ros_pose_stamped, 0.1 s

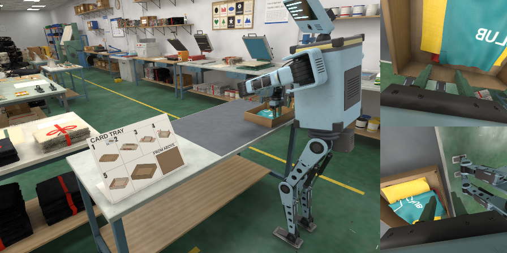R 251 -200 897, 0 20 -98, -100 0 0, 37. L 275 -52 863, -12 -6 -99, 1 -100 6, 56. Base. Camera -520 1402 1474, 71 -58 -40, -65 -76 -5
right_pose: {position: {x: 0.2509, y: -0.1998, z: 0.8972}, orientation: {x: -0.705, y: 0.702, z: 0.071, w: 0.070}}
right_gripper: {position: 0.0367}
left_pose: {position: {x: 0.2745, y: -0.0516, z: 0.8629}, orientation: {x: 0.998, y: 0.002, z: -0.058, w: 0.032}}
left_gripper: {position: 0.0558}
base: {forward: 0.0000, left: 0.0000, turn_left: 0.000}

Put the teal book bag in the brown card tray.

right_pose: {position: {x: 0.2511, y: -0.1996, z: 0.8972}, orientation: {x: -0.705, y: 0.702, z: 0.071, w: 0.070}}
left_pose: {position: {x: 0.2731, y: -0.0515, z: 0.8489}, orientation: {x: 0.998, y: 0.002, z: -0.056, w: 0.031}}
base: {forward: 0.0000, left: 0.0002, turn_left: 0.000}
